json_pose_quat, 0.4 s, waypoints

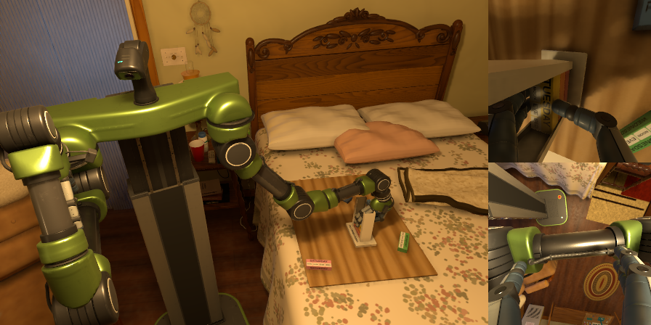R 259 -219 1409, 0 0 -100, 100 0 0, 126, tips 0 -75 146, 12 74 147, -12 74 147. L 128 790 815, -9 -27 -96, 30 91 -29, 28, tips 0 -14 129, 12 -59 149, -12 -59 149. Base. Camera 951 -52 1881, -79 28 -55, 37 93 -7
{"right": {"position": [0.259, -0.219, 1.409], "rotation": [0.000, -0.707, -0.707, 0.001], "gripper": 0.126, "thumb": [0.000, -0.075, 0.146], "index": [0.012, 0.074, 0.147], "middle": [-0.012, 0.074, 0.147]}, "left": {"position": [0.128, 0.790, 0.815], "rotation": [0.024, -0.160, -0.976, 0.144], "gripper": 0.028, "thumb": [0.000, -0.014, 0.129], "index": [0.012, -0.059, 0.149], "middle": [-0.012, -0.059, 0.149]}, "base": [0.000, 0.000, 0.000]}

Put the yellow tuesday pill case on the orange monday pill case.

{"left": {"gripper": 0.047, "thumb": [0.000, 0.003, 0.141], "index": [0.012, -0.063, 0.150], "middle": [-0.012, -0.063, 0.150]}}
